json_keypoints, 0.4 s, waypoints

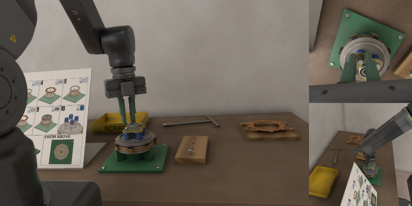R 462 -103 934, 0 0 -100, 46 -89 0, 14. Base. Camera -218 -307 1128, 96 17 -21, 16 -98 -8
{"arm": {"points": [461.7, -103.1, 1054.0, 454.1, -87.9, 933.9, 470.0, -118.5, 934.0]}, "base": [0.0, 0.0, 0.000]}

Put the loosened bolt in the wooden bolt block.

{"arm": {"points": [461.6, -103.4, 1053.8, 457.7, -94.1, 933.8, 465.8, -112.9, 933.8]}, "base": [0.1, -0.1, 0.000]}
